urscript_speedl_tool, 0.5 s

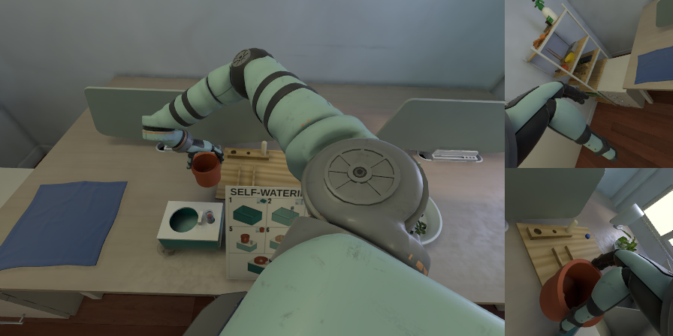R -136 545 498, 1 100 0, 94 0 35, 81, tips 12 -13 102, 18 86 104, 4 87 105. L -545 90 -187, 0 100 0, 80 0 -59, 81, tips 13 10 103, 18 -89 104, 3 -90 105. Base. Head -54 48. Camera 1482, 2 75 66, 100 -3 0

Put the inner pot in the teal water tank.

speedl(in_tool([-0.145, -0.167, -0.001, -0.01, 0.01, -0.59]), a=5) # right
rq_move(26) # right
set_thumb([0.002, -0.002, 0.000]) # right
set_index([0.000, 0.000, 0.000]) # right
set_middle([0.000, 0.000, 0.000]) # right
speedl(in_tool([-0.001, 0.000, 0.000, 0.00, 0.00, 0.00]), a=5) # left
rq_move(0) # left
set_thumb([0.000, 0.000, 0.000]) # left
set_index([0.000, 0.000, 0.000]) # left
set_middle([0.000, 0.000, 0.000]) # left
set_base([0.000, 0.000, 0.000])
set_head([0.00, 0.00])
